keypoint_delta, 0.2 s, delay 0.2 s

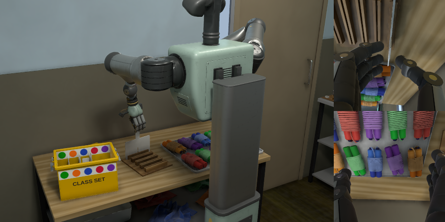R 212 687 1887, 0 100 0, -83 0 -56, 126, tips 0 -75 145, 23 74 147, 0 74 147, -23 74 147. L -170 774 1832, 12 99 9, -60 -1 80, 19, tips 0 19 145, 23 -18 146, 0 -17 146, -23 -18 146. Base. Camera 963, 0 35 94, 100 1 0

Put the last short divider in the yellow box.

R500500500500500500500500500 L499530500503500497498501504t500501500i500500500m500501499r500500500 B500500500
